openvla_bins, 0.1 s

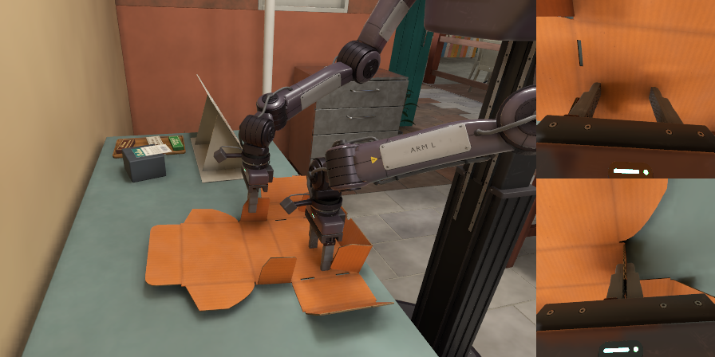R -42 74 925, -8 89 45, -23 -45 86, 3. L 118 174 821, -3 89 45, -22 -45 87, 70. Base. Camera 1314, 4 -89 -45

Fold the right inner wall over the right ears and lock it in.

134 126 128 127 127 130 11 128 128 128 128 128 128 163 128 128 128
